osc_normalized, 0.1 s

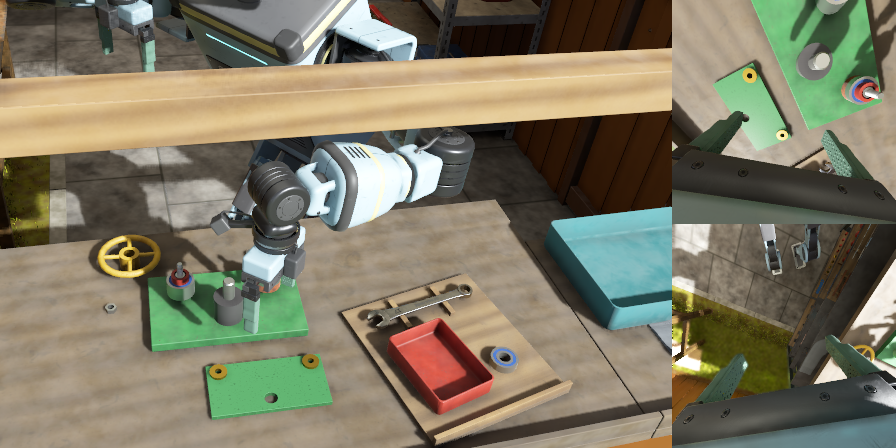R 347 -112 1124, 0 0 -100, 0 100 0, 110. L 540 446 992, 2 0 -100, -97 -23 -2, 110. Base. Camera 1189 995 1848, -64 -44 -63, -62 78 10

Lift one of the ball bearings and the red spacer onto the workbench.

[0.000, 0.000, 0.000, 0.000, 0.000, 0.000, -1.00, -0.111, -0.105, 0.016, 0.016, -0.004, -0.328, -1.00, 0.000, 0.000, 0.000]
